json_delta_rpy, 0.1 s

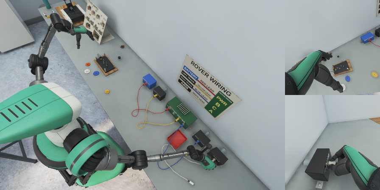R 552 -748 849, 66 -26 -71, -36 -93 1, 0, tips 9 42 122, 15 62 127, 7 45 63, -10 43 56, -22 42 51. L 474 358 1235, 0 0 -100, -100 0 0, 96, tips 15 12 123, 21 -106 124, 4 -106 125, -13 -107 122, -28 -104 102. Base. Camera 116 -448 1911, 40 32 -86, 66 -75 3

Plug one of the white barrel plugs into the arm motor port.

{"right": {"grip": 0.01, "thumb": {"thumb_x": 0.4, "thumb_y": -1.0, "thumb_z": 0.6}}}
